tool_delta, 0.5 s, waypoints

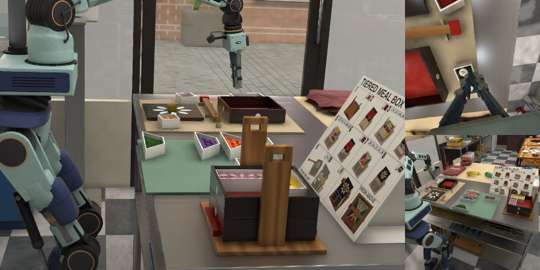R 150 495 2389, 14 99 4, -28 0 96, 11. Base. Camera 578, 1 28 96, 100 -5 0

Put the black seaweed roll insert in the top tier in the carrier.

R505504529500500499500 B500500500
